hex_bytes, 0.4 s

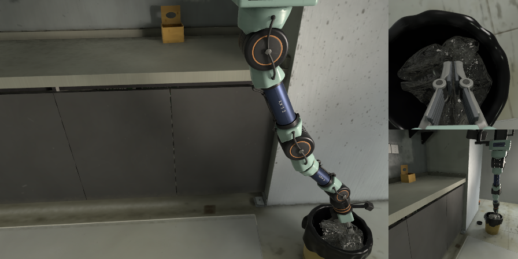R 632 973 738, 44 90 -8, -17 0 -99, 2. Base. Camera 1269, -1 54 84, 100 1 0

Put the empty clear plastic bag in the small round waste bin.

8008008007F48008198E6800800800
